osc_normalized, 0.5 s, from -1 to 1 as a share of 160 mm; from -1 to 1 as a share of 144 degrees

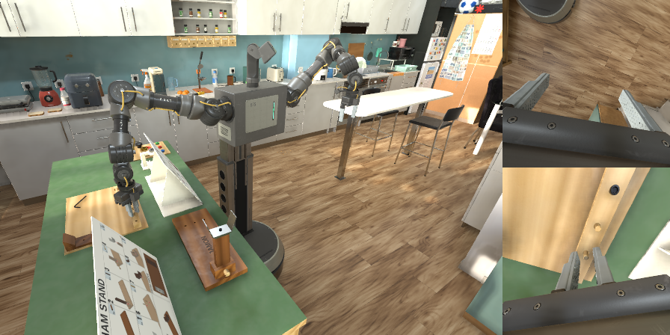R 82 -693 910, 0 0 -100, -44 90 0, 22. L 344 454 1190, 0 0 -100, 0 100 0, 110. Base. Camera 1117 -860 1638, -68 55 -48, 62 78 1

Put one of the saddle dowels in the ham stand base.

[0.000, 0.000, 0.000, 0.000, 0.000, 0.000, 0.99, 0.000, 0.000, 0.000, 0.000, 0.000, 0.000, -1.00, 0.000, 0.000, 0.000]
